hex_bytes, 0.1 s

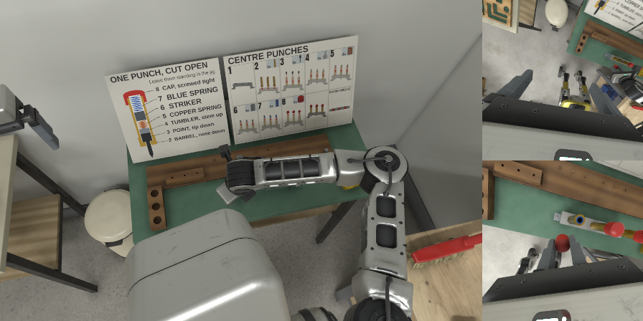R -11 866 360, -4 97 24, 77 -12 62, 26. L -366 483 270, 0 100 0, 95 0 31, 110. Base. Camera 1024, 0 89 46, 100 0 0

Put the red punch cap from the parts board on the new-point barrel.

86E8967DE7EB8477C9FF8800800800800800800000800800800
